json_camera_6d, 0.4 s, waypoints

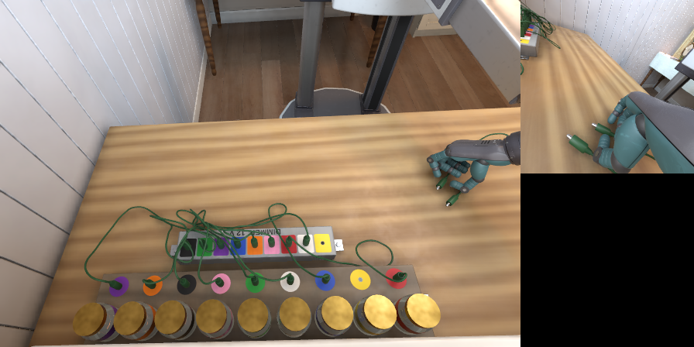R 416 19 657, -16 71 69, -70 -57 42, 7, tips 18 29 104, 18 67 105, 6 36 86, -8 31 78, -18 32 70. Base. Camera 582, -5 -56 -83
{"arm": {"position": [0.416, 0.019, 0.657], "rotation": [-0.694, 0.412, -0.590, -0.701, -0.574, 0.424], "gripper": 0.007, "thumb": [0.018, 0.029, 0.104], "index": [0.018, 0.067, 0.105], "middle": [0.006, 0.036, 0.086], "ring": [-0.008, 0.031, 0.078], "little": [-0.018, 0.032, 0.070]}, "base": [0.000, 0.000, 0.000]}

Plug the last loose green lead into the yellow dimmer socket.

{"arm": {"position": [0.414, 0.025, 0.666], "rotation": [-0.694, 0.411, -0.591, -0.701, -0.573, 0.425], "gripper": 0.007, "thumb": [0.017, 0.029, 0.104], "index": [0.017, 0.067, 0.104], "middle": [0.006, 0.036, 0.086], "ring": [-0.008, 0.031, 0.077], "little": [-0.018, 0.032, 0.071]}, "base": [0.000, 0.000, 0.000]}
